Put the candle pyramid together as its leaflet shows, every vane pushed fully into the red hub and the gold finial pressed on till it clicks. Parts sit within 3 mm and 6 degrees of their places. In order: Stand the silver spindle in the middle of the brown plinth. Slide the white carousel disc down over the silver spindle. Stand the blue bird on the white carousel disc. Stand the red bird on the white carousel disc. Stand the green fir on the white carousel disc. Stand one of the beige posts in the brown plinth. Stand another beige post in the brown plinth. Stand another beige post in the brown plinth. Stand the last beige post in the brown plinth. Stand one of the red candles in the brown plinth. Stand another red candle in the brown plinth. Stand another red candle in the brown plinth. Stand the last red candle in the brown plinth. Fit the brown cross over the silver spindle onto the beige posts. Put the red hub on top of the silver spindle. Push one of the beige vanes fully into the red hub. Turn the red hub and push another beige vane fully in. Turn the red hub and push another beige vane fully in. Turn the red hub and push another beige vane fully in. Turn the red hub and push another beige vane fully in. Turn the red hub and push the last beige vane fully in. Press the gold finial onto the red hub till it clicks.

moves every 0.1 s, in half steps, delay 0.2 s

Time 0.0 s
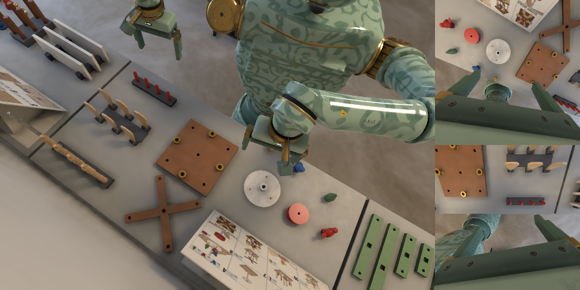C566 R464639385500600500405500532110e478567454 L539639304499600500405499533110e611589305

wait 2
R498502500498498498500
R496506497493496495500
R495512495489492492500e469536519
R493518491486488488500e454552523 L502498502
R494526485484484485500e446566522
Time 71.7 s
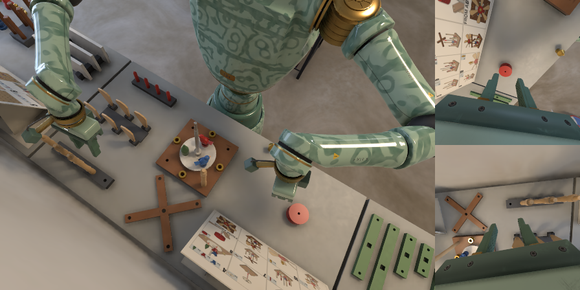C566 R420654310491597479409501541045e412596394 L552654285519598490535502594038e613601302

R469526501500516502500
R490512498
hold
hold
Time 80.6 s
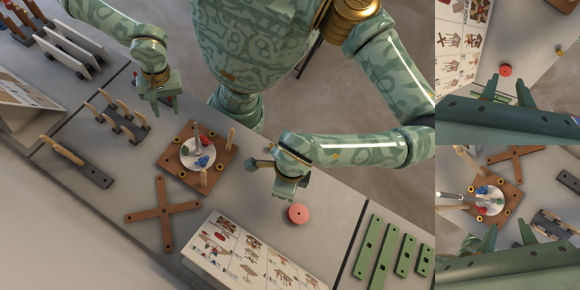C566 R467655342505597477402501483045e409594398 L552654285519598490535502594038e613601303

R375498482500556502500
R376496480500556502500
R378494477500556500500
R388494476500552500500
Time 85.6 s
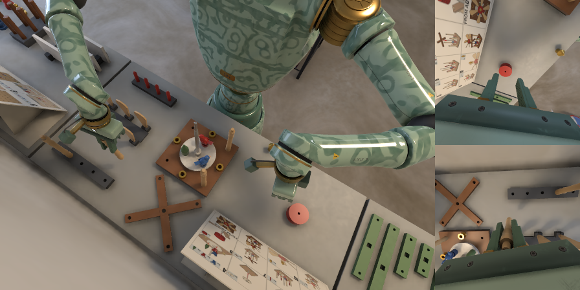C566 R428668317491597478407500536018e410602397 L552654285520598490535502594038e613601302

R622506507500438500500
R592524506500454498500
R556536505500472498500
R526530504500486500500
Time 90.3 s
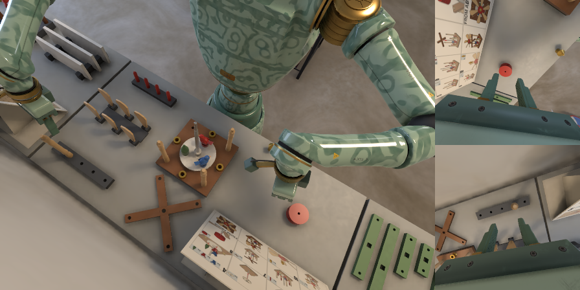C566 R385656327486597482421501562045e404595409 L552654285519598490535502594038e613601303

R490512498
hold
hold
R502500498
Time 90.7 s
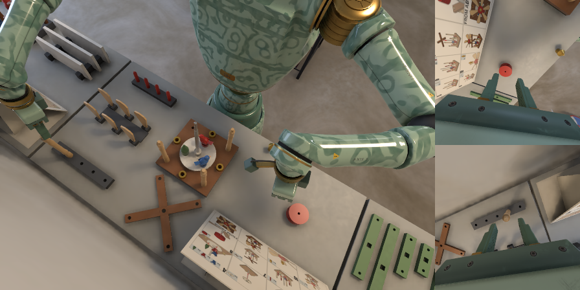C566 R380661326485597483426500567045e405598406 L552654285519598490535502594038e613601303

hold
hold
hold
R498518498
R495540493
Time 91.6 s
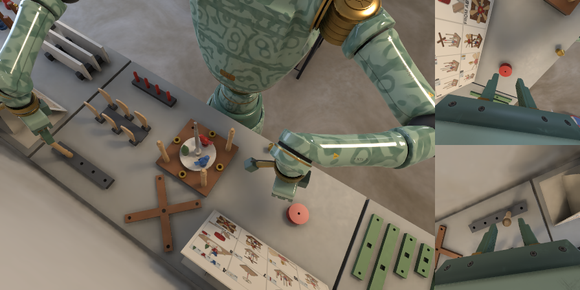C566 R379668325485597483426500567045e407602403 L552654285519598490535502594038e613601303

R495542493
R495528495
R496514497
R500504500
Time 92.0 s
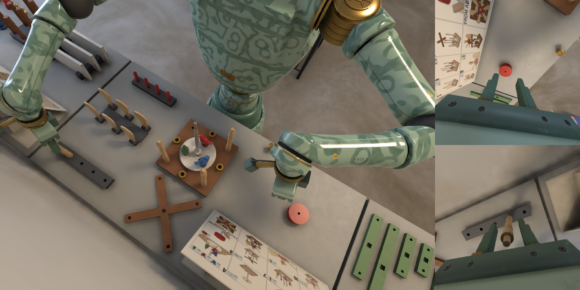C566 R378680322485597483426500567045e412609397 L552654285520598490535502594038e613601303

hold
R500498502500500500460
R500498500500500500460
R500498500500500500473
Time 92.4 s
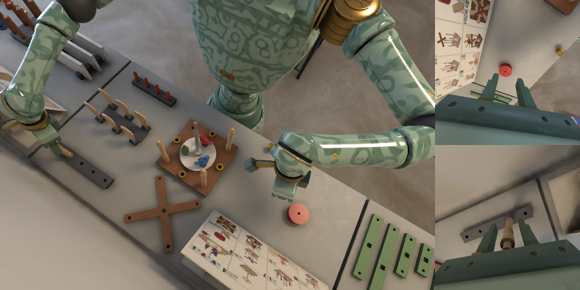C566 R377682322485597483426500567045e412610396 L552654285519598490535502594038e613601303

hold
hold
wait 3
R500478500
R504458499500498500500e488472512
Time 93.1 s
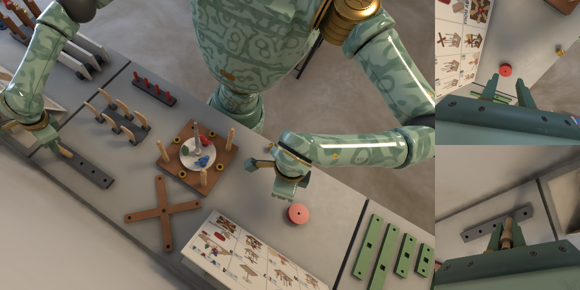C566 R377682322485597483426500567018e413610396 L552654285519598490535502594038e613601303

R527444496500486500500e479462519
R554442492500474500500
R585444489500458498500
R609450487500446498500
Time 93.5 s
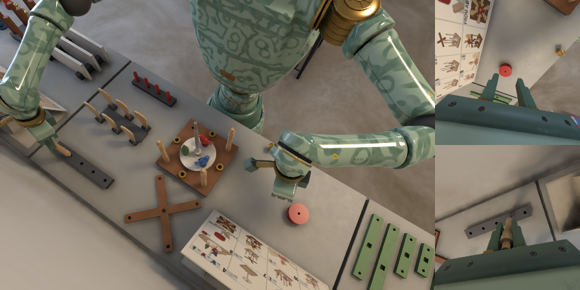C566 R379675321485597482423500564018e410605399 L552654285520598490535502594038e613601302

R623462493502440498500
R628470500502438498500
R630478508500434498500
R631484515500434498500
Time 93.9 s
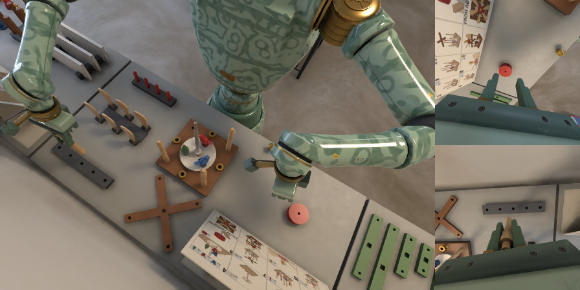C566 R400664319492597478405500532018e407600403 L552654285519598490535502594038e613601302

R630490522500434498500e500496498
R629494528502434498500
R628498536502434498500
R627500542500434498500
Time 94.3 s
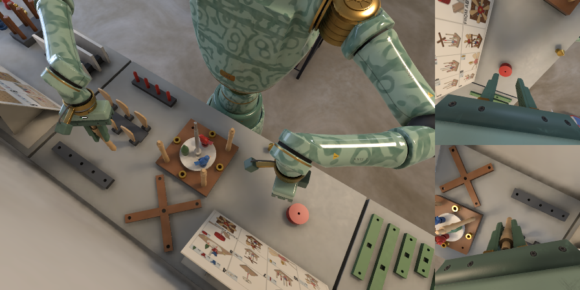C566 R428661323503597477401499485018e406599405 L552654285520598490535502594038e613601302

R626504550500434498500
R623508556500434500500
R618514563500434500500
R611518568502434498500
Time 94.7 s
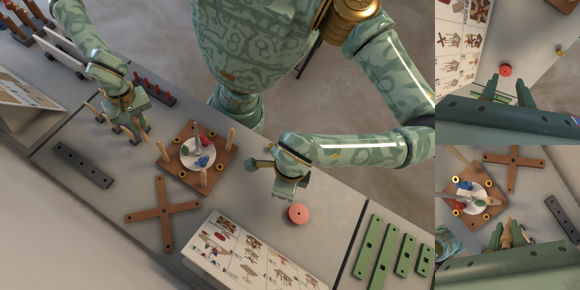C566 R451660330512597480416499446018e407600402 L552654285520598490535502594038e613601302

R606526575502434498500
R595534576500440500500
R570544558500454500500
R543548535500472498500
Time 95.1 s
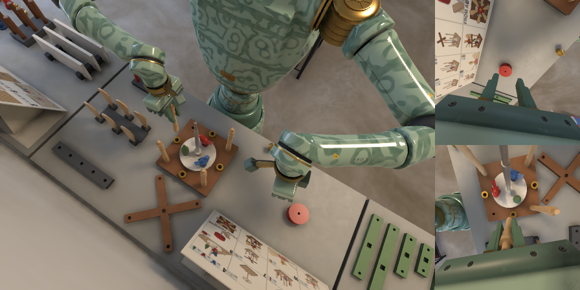C566 R478665346520597489456499410018e411605397 L552654285520598490535502594038e613601302

R520534517500488498500
R505514507500496500500
hold
hold
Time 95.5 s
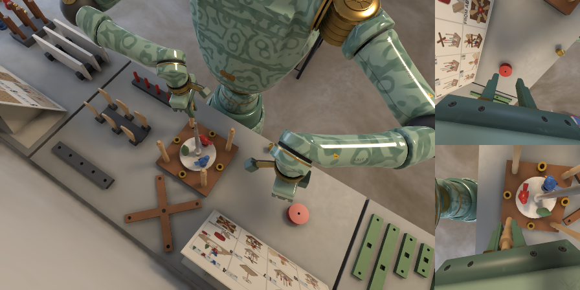C566 R488674354522597494479499402018e414612394 L552654285519598490535502594038e613601302

R500500500
hold
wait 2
R500506502
R499512504
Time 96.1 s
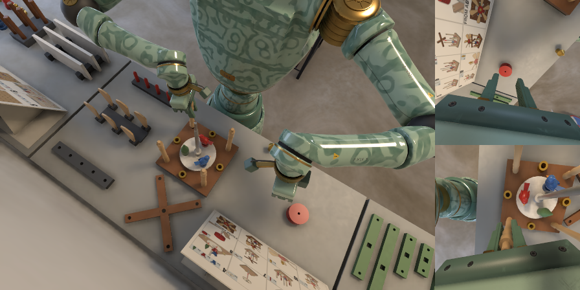C566 R488674355522597495479499402018e414613394 L552654285519598490535502594038e613601302

R499514504
R500512502
R502514500
R502514500
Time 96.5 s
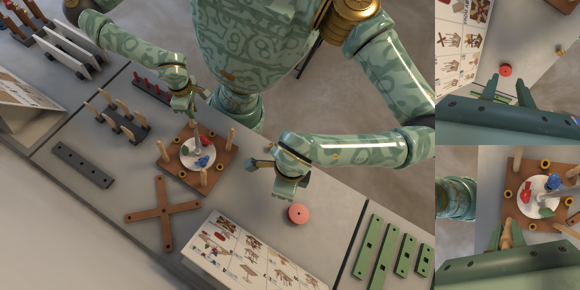C566 R488677355522597495479499402018e414614395 L552654285519598490535502594038e613601302

R500516500
R500514500
R500508500
hold
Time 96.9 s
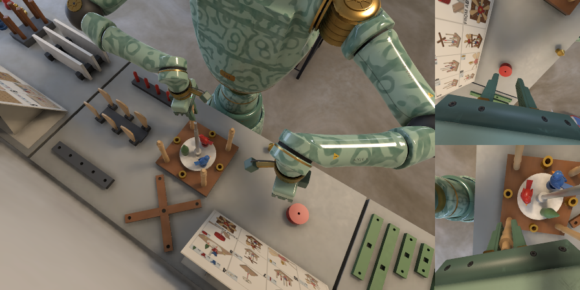C566 R488680355522597495479499402018e415616395 L552654285519598490535502594038e613601302

hold
R500502502500500500511
hold
hold
hold
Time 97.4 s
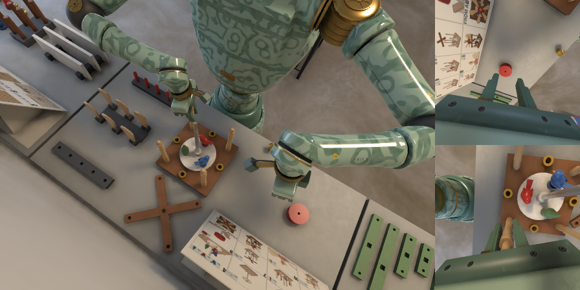C566 R488680355522597495479500402029e415617396 L552654285519598490535502594038e613601302

R498490502
R496474501
R490452502
R485428504
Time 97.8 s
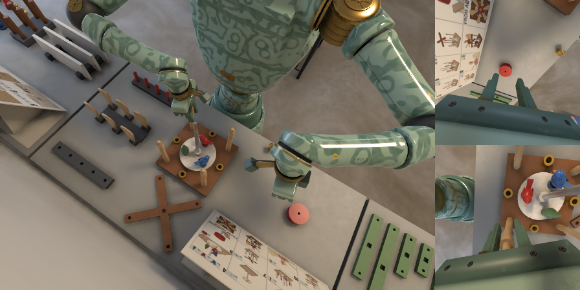C566 R488680355522597495479500402029e415617396 L552654285519598490535502594038e613601302

R481414505
R479410507
R468440523500490498500
R450492551501474496500
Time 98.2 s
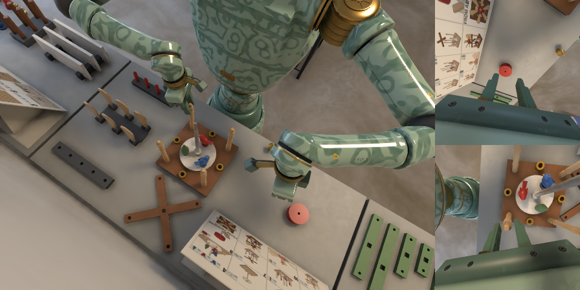C566 R486669356522597494479499402029e411606397 L552654285519598490535502594038e613601302

R438536573501462496500
R437560579501458496500
R437566577501466496511
R436562575500478498500
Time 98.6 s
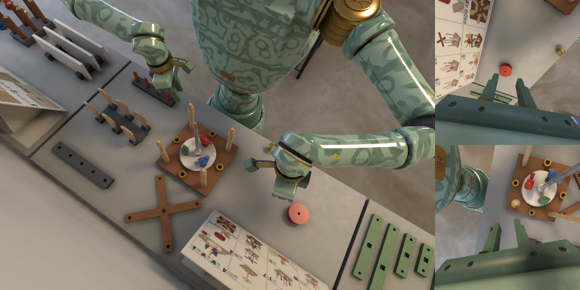C566 R475662365525597498495499400029e404604410 L552654285519598490535502594038e613601302

R442556570502488500500
R457550554
R474550536
R490552523
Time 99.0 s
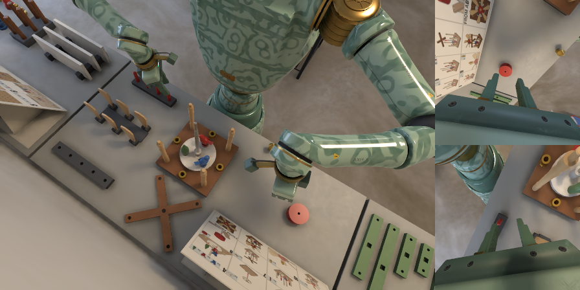C566 R463674379527596502513499401040e401610433 L552654285519598490535502594038e613601302

R500542514
R501522506
R502508502
hold
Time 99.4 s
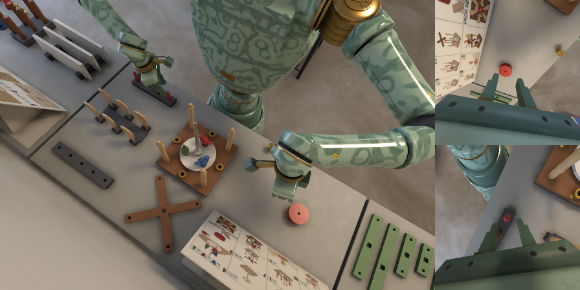C566 R459685386527596504514500401040e401613440 L552654285519598490535502594038e613601302

R500500500
hold
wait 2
R506516501
R512534502498500500500
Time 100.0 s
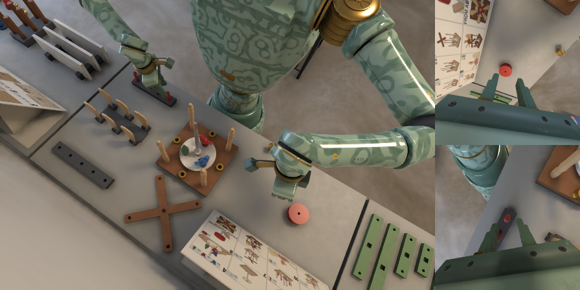C566 R459687387526596503514500401040e402614440 L552654285519598490535502594038e613601302

R514546504
R514546504
R512538502
R508526501
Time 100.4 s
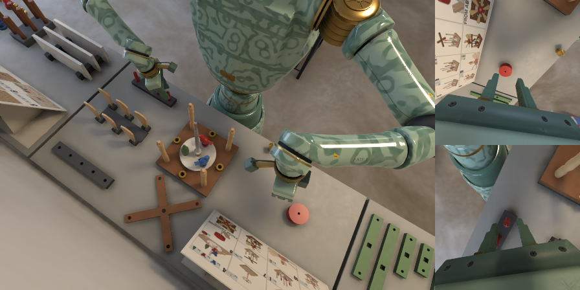C566 R461694387527596503514499401040e403618439 L552654285519598490535502594038e613601302

R504512501
hold
hold
R500498502500500502460
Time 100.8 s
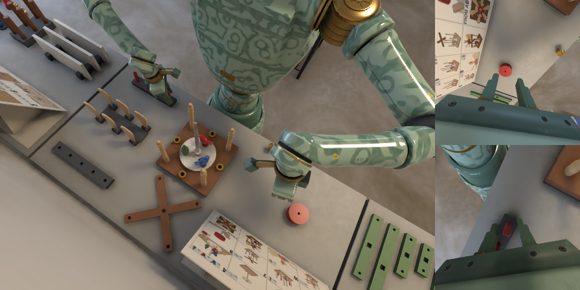C566 R463700387527596503514499401040e404621437 L552654285519598490535502594038e613601302

hold
R500500500500500500500
hold
hold
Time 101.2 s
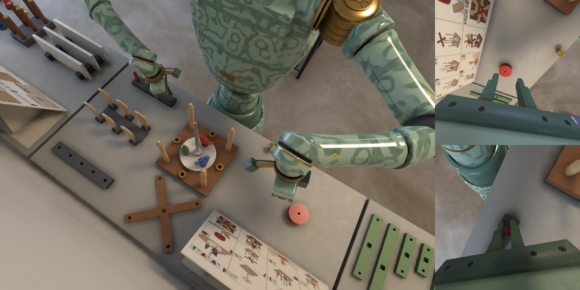C566 R463700387526597502514499401013e404621437 L552654285519598490535502594038e613601302

hold
R500480500
R500456498
R504436486
R509422469
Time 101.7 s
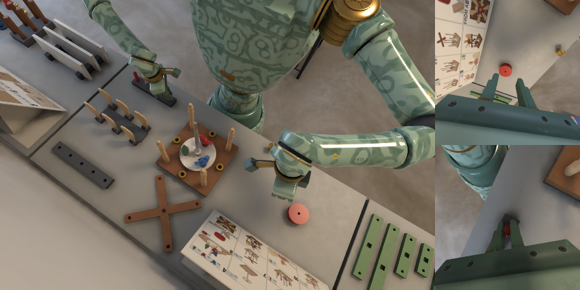C566 R462698387526596502514499401013e404621438 L552654285520598490535502594038e613601302

R517414446
R522412423
R525422403502502498500
R527436391500506498500
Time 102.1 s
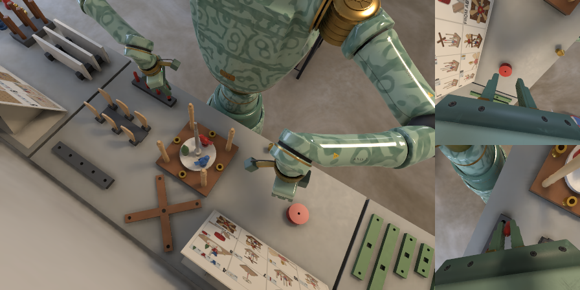C566 R464682381526597502514498401013e402615432 L552654285520598490535502594038e613601302

R528454383500516500500
R529468377498530500500
R530480373498546500500
R530488373498558500500
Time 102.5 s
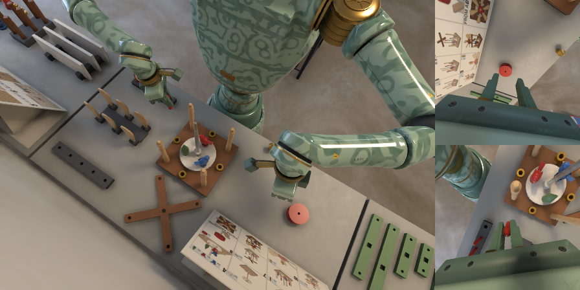C566 R470668358526596502508500400013e405609409 L552654285520598490535502594038e613601302

R527496377498562500500
R526504385498560500500
R521512406498550502500
R516522426498544502500
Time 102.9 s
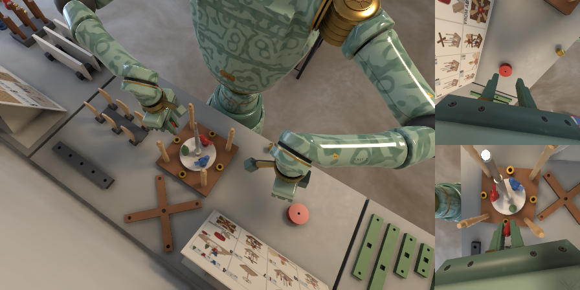C566 R476665334526596494475501403013e416607390 L552654285520598490535502594038e613601302

R513550433496550499500
R510578439498556500500
R507586459498546502500
R503576480498528502500
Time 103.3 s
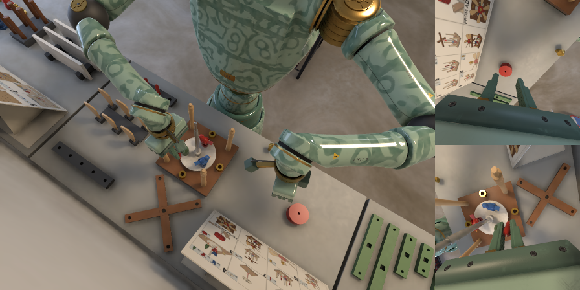C566 R480671313521596484438501422013e426609380 L552654285520598490535502594038e613601302

R501550496
R498522502498504500500
R498508502
hold
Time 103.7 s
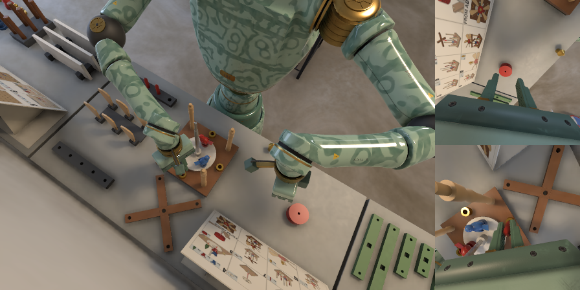C566 R482685307517596480422501438013e433617377 L552654285519598490535502594038e613601302

hold
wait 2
R498506502
R496510501
R498512502
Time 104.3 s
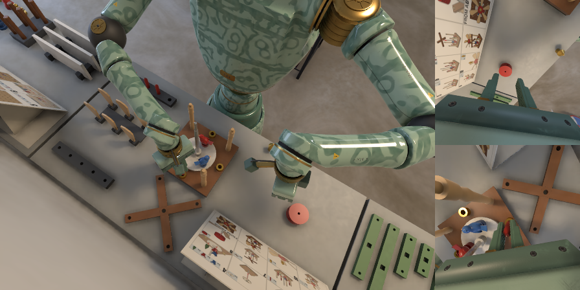C566 R481687307517596479421501439013e433618377 L552654285519598490535502594038e613601302

R500512500
R500512500
R500510500
R500512502
